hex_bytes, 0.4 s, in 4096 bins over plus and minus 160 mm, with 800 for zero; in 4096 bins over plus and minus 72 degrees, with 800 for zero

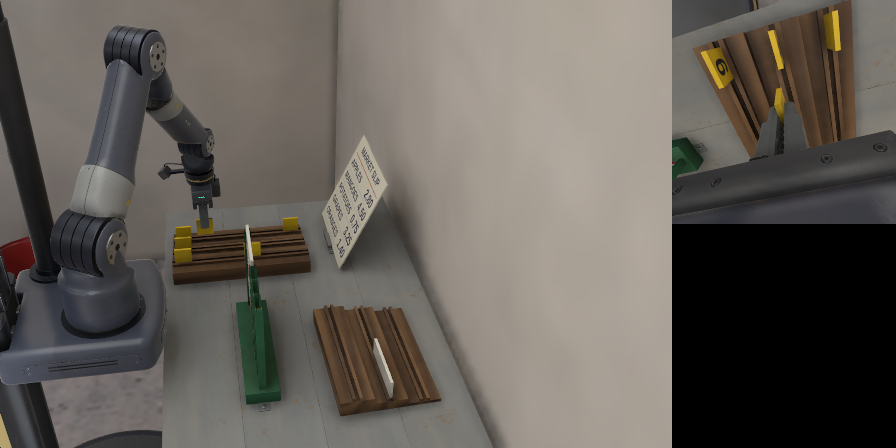R -307 1023 1536, 1 100 0, -21 0 98, 5. Base. Camera 1135, 1 55 83, 100 -2 0

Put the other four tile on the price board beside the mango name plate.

74546E3FD7FC808639FFF800800800
